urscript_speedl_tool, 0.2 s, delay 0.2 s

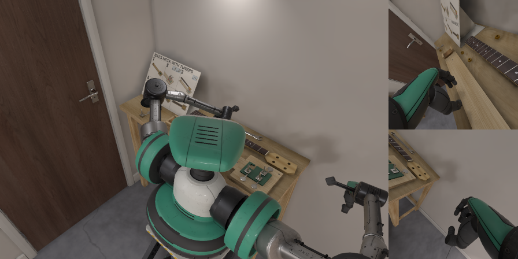R 536 821 545, 0 100 0, 50 0 87, 18, tips 17 24 106, 17 70 108, 7 43 74, -10 41 66, -21 39 59. L 77 922 1023, 0 100 -1, 72 0 -70, 39, tips 15 -20 124, 24 -74 126, 6 -74 125, -10 -40 66, -21 -39 59. Base. Camera 1890, 0 65 76, 100 0 0

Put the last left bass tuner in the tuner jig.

speedl(in_tool([0.000, 0.000, 0.000, 0.00, 0.00, 0.00]), a=5) # right
rq_move(207) # right
set_thumb([0.000, 0.000, 0.000]) # right
set_index([0.000, 0.000, 0.000]) # right
set_middle([0.000, 0.000, 0.000]) # right
set_ring([0.000, 0.000, 0.000]) # right
set_little([0.000, 0.000, 0.000]) # right
speedl(in_tool([-0.035, -0.277, -0.002, 0.02, 0.01, -0.07]), a=5) # left
rq_move(151) # left
set_thumb([0.000, 0.000, 0.000]) # left
set_index([0.000, 0.000, 0.000]) # left
set_middle([0.000, 0.000, 0.000]) # left
set_ring([0.000, 0.000, 0.000]) # left
set_little([0.000, 0.000, 0.000]) # left
set_base([0.000, 0.000, 0.00])
